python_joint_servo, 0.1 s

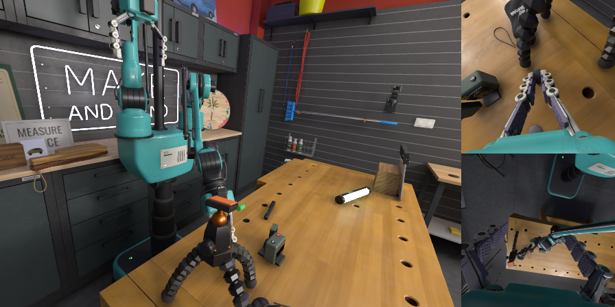R joints 25 -8 85 0 90 -25, 374 -341 509, 0 0 -100, 0 100 0, 116. L joints -39 77 133 -10 51 16, 716 -324 50, 58 -29 -76, -44 -90 0, 12. Torso joints 341. Camera 950 -692 450, -55 79 -28, 80 59 8
right.servo_j([0.441, -0.140, 1.483, 0.000, 1.570, -0.441])
right.gripper.move(0.116)
left.servo_j([-0.673, 1.342, 2.315, -0.180, 0.883, 0.281])
left.gripper.move(0.012)
torso.move(0.341)

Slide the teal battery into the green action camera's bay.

left.servo_j([-0.673, 1.329, 2.313, -0.180, 0.883, 0.281])
left.gripper.move(0.000)
